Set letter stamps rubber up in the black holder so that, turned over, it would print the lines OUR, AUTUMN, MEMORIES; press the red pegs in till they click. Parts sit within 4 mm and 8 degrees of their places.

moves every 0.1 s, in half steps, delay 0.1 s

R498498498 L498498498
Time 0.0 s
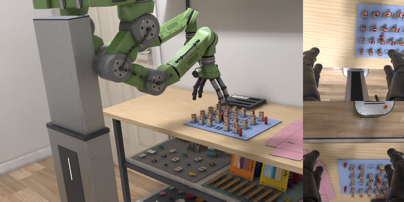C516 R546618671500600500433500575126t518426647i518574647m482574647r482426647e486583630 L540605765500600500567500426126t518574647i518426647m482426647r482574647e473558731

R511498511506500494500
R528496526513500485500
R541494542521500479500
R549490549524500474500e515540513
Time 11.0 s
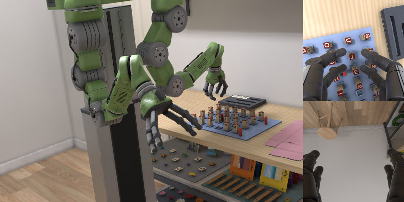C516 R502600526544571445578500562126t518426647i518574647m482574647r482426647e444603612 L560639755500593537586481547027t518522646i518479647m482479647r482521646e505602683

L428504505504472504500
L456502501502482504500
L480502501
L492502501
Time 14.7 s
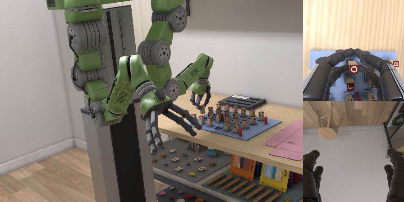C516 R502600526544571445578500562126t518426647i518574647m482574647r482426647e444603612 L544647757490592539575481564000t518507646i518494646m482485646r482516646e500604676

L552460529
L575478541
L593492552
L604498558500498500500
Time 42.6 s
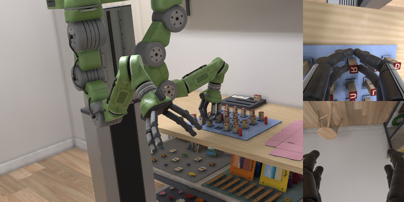C516 R502600526544571445578500562126t518426647i518574647m482574647r482426647e444603612 L548658721475597503436481574000t518506646i518494646m482485647r482515647e498606681

Lt500494497i500509495m500512495r500488495
Lt500499499i500502499m500506498r500495498
L498496502t500500499
Re500502500 L498488500i500502499e500486500
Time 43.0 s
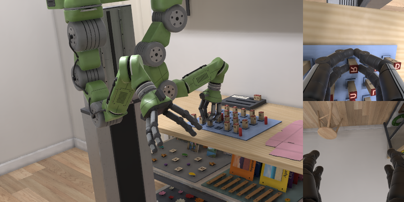C516 R502600526544571445578500562126t518426647i518574647m482574647r482426647e444603612 L548658721475597503436481574000t518506646i518493646m482485647r482515647e498606681

L498468500500502500500
L500446504500506500500
L507438514500518500500
L516442527500530500500
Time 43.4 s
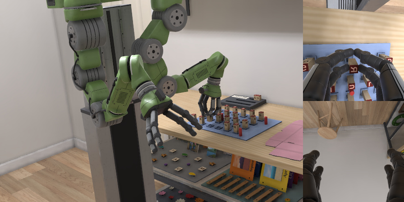C516 R502600526544571445578500562126t518426647i518574647m482574647r482426647e444603612 L548650721475597504439481577000t518507646i518493646m482485647r482516647e498602681

L533460550500538500500
L553478571500540502500
L568492588500542500500t500497500i500503499
L574498596500542500500
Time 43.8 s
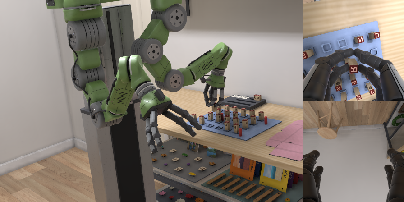C516 R502600526544571445578500562126t518426647i518574647m482574647r482426647e444604612 L559642735477597511466481592000t518507646i518493646m482485647r482516647e510597688

L576500599502542498500
L576498599502542498500t500498499
L576498599502542498500
L576498599502542498500
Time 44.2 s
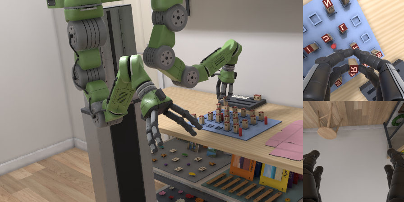C516 R502600526544571445578500562126t518426647i518574647m482574647r482426647e444604612 L573642754480597516491482598000t518506646i518493646m482485647r482516647e523598697

L576498599502542496500
L576498599502542496500
L578498599502544496500
Re500502500 L580498599504544496500e562458566
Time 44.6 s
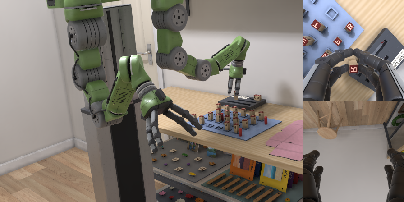C516 R502600526544571445578500562126t518426647i518574647m482574647r482426647e444604612 L590642774486597521521483596000t518506646i518493646m482485647r482516647e539595711

L580498599504542496500
L576498597502542496500
L570498588502544496500
L559500572502542496500
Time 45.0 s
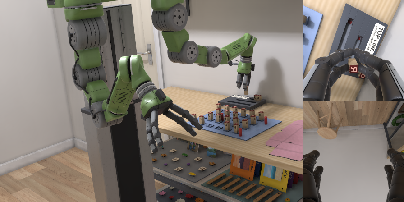C516 R502600526544571445578500562126t518426647i518574647m482574647r482426647e444604612 L610643797494597524553483583000t518506646i518493646m482485647r482516647e557581730

L539506550502538496500
L522514531504532496500
L509530513502524496500
L502540504502514496500
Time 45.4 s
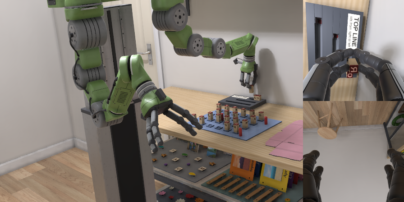C516 R502600526544571445578500562126t518426647i518574647m482574647r482426647e444604612 L616646805500597525571482568000t518506646i518493646m482485647r482516647e560577736

L500538498502506498500
L500524498
L500510500
hold
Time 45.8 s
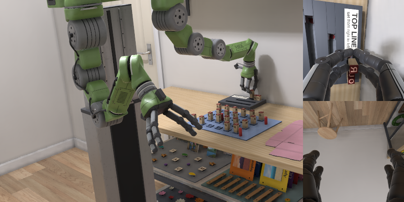C516 R502600526544571445578500562126t518426647i518574647m482574647r482426647e444604612 L617652804502597526573481566000t518506646i518493646m482485647r482516647e561578736

hold
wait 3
L498498498
hold
L496496498
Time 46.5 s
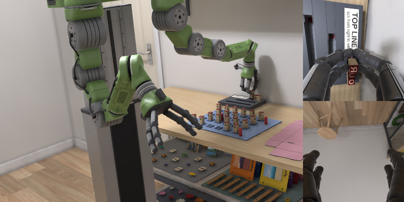C516 R502600526544571445578500562126t518426647i518574647m482574647r482426647e444604612 L617652804502597526573481566000t518506646i518493646m482485647r482516647e560578736

hold
hold
hold
L504500496494500502500
L506502494490500505500
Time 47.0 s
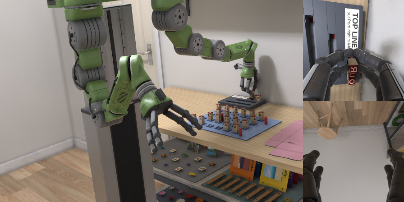C516 R502600526544571445578500562126t518426647i518574647m482574647r482426647e444604612 L616652804502597525573482566000t518506646i518493646m482485647r482516647e561577736

L506500494492500504500
L502502494
L500504496
L498510498
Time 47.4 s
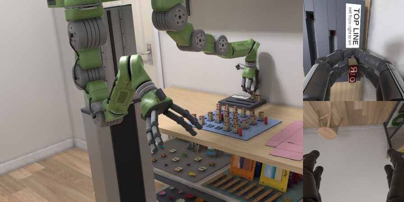C516 R502600526544571445578500562126t518426647i518574647m482574647r482426647e444604612 L618653803499598521573487567000t518506646i518493646m482485647r482516647e564574738

L498514500
L496516500
L496514500
L496510500
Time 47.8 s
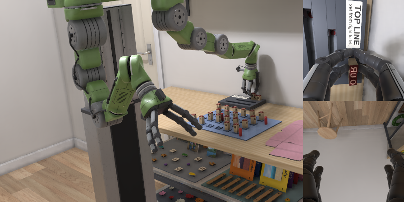C516 R502600526544571445578500562126t518426647i518574647m482574647r482426647e444604612 L618657803499598521573487567000t518506646i518493646m482485647r482516647e565573739

hold
hold
hold
hold
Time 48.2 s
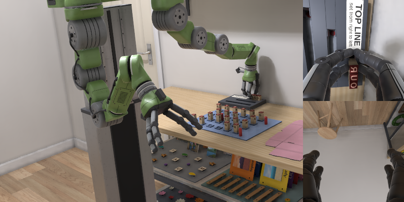C516 R502600526544571445578500562126t518426647i518574647m482574647r482426647e444604612 L618658803499598521573487567000t518506646i518493646m482485647r482516647e565573739

Lt500500499i500502499m500505498r500495498
L498496498t500506500i500495500m500500499r500500499
L498494498t500513501i500488501m500495500r500505500
L498490498t500514501i500486501m500494500r500506500
L496472496500504500500m500494500r500506500
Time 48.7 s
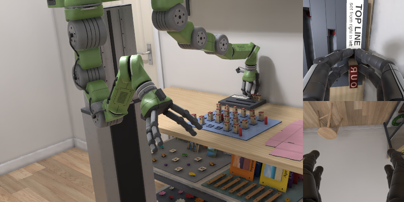C516 R502600526544571445578500562126t518426647i518574647m482574647r482426647e444604612 L618657803499598521573486567014t518516647i518486647m482482647r482518646e564574739

L495456488500508500500i500494500r500503500
L492458464500520502500
L486468439500534504500
L482482411500548506500
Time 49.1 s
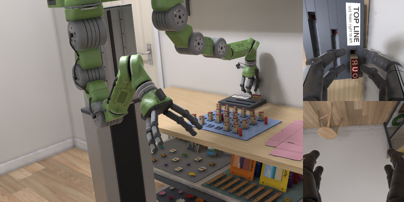C516 R502599526544571445578500562126t518426647i518574647m482574647r482426647e444604612 L617650798501598521580487559028t518522647i518478647m482478647r482522647e558581731

L481492391501556508500
L479500383503560510500
L478500381503560508500
L480500381503560508500
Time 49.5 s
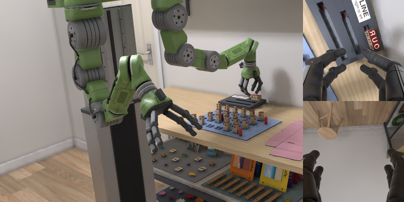C516 R502600526544571445578500562126t518426647i518574647m482574647r482426647e444604612 L613648776505597523597490522028t518522647i518478647m482477647r482522647e546591713

L480500381503560508500
L478500379502560506500
L478500377504560506500
L478502375504560506500
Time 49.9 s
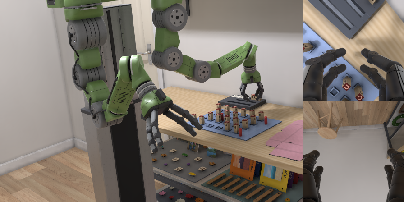C516 R502600526544571445578500562126t518426647i518574647m482574647r482426647e444604612 L608647750511597523597494478028t518522647i518478647m482477647r482522647e532596699

L478502377504560504500
L481506389506562502500
L484512405506558502500
L488520431504546502500
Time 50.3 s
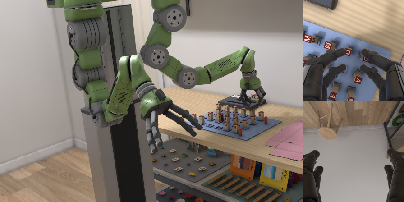C516 R502600526544571445578500562126t518426647i518574647m482574647r482426647e444604612 L604648726519596522579499438028t518522647i518478647m482477647r482522647e518597690

L493524458502532502500
L497518482
L498506496498504500500
hold
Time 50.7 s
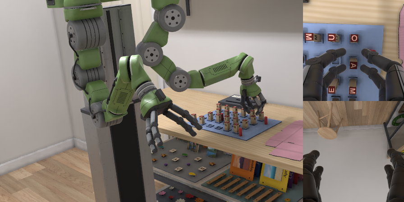C516 R502600526544571445578500562126t518426647i518574647m482574647r482426647e444604612 L603652718522596520566501425028t518522647i518478647m482477647r482522647e514598689

hold
L498510502t500497500i500503500m500503500r500497500
L500520502t500494500i500506500m500505500r500495500
L500522500m500505500
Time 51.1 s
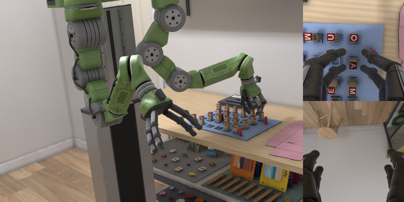C516 R502600526544571445578500562126t518426647i518574647m482574647r482426647e444604612 L603653718522596519566500425027t518521647i518478647m482478647r482522647e514598689

L498516500t500494500i500506500m500506500r500495500
L498510502t500494500i500506500m500505500r500495500
Lt500495500i500506500m500506500r500495500
Lt500494500i500506500m500501500r500500499
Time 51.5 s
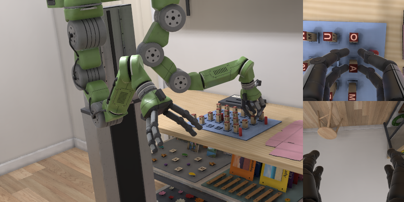C516 R502600526544571445578500562126t518426647i518574647m482574647r482426647e444604612 L603657718522596519566500425010t518512647i518486647m482484647r482516647e515599690

Lt500495500i500506500r500501500
Lt500494500i500506500m500500499
Lt500499499i500502499m500504498r500498499
Lt500496498i500506497m500510497r500492498
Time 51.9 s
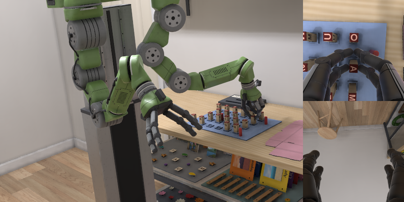C516 R502600526544571445578500562126t518426647i518574647m482574647r482426647e444604612 L603657718522596519566500425000t518507647i518492647m482484647r482517647e515600689

Lt500492495i500513493m500516494r500485494
L498498500t500488494i500518490m500521491r500479491
Lt500495498i500509496m500511496r500488496
L498494500t500500499i500502499m500505498r500495498
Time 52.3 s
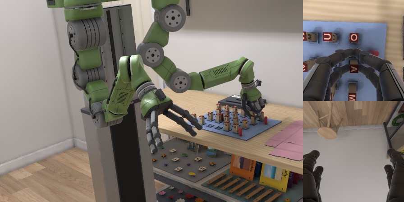C516 R502600526544571445578500562126t518426647i518574647m482574647r482426647e444604612 L603657718522596519566500425000t518505646i518494645m482487646r482516646e515599689

L498488500500498500500i500501499
L498466502500496500500t500499499
L498446504500492500500r500494498
L499436516500478500500
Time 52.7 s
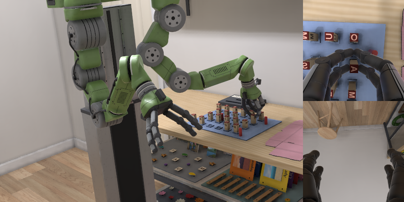C516 R502600526544571445578500562126t518426647i518574647m482574647r482426647e444604612 L603653718521596520567500425000t518507645i518493646m482486646r482517646e515599690

L502440532500462500500
L508458560500450500500
L511478585500446500500i500503499
L515492603500446500500t500498499
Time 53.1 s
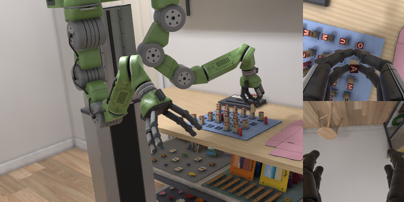C516 R502600526544571445578500562126t518426647i518574647m482574647r482426647e444604612 L604641727515596525586500448000t518507645i518493645m482486646r482517646e523595692

L517496613500446500500
L517498615500446500500
L517498615502446500500t500498500
L515498615502448500500
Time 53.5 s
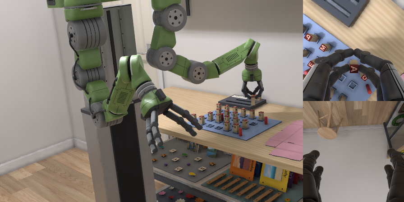C516 R502600526544571445578500562126t518426647i518574647m482574647r482426647e444604612 L608641751504596528599500486000t518507645i518493646m482486646r482517646e539592702

L515498613502448500500
Re500502500 L515498613502446500500e571456572
L517498611502446498500
L514498597502448498500
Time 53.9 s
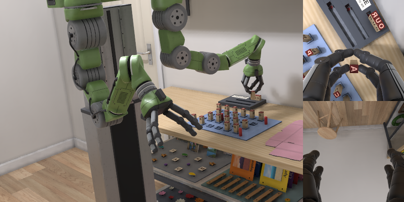C516 R502600526544571445578500562126t518426647i518574647m482574647r482426647e444604612 L612641775492596528597501525000t518506646i518493646m482486646r482517646e555584718

L511500579502448498500
L505506554502452498500
L500514528502460498500
L499530508502472498500
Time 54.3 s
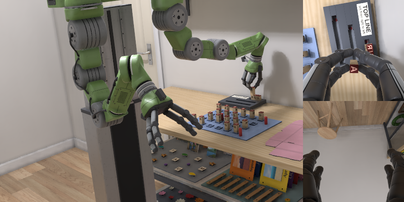C516 R503599526544571445578500562126t518426647i518574647m482574647r482426647e444604612 L615642789483596524583501555000t518506646i518493646m482486646r482517646e563576728

L498540500502482500500
L498536498
L498522500
L498510500
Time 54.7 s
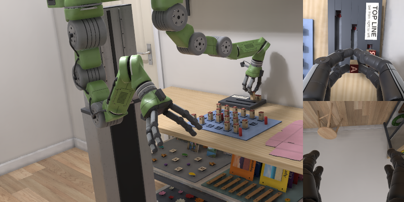C516 R502600526544571445578500562126t518426647i518574647m482574647r482426647e444604611 L614649790479595521574501567000t518506646i518493646m482486646r482517646e567575731

L498502500500500498500
hold
hold
L498502494500500496500
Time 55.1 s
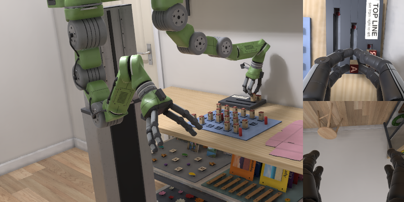C516 R502600526544571445578500562126t518426647i518574647m482574647r482426647e444604612 L615651790480596521574500567000t518506646i518493646m482486646r482517646e567575731

L499506490500500494500
L499512492498500494500
L500516496
L500516498
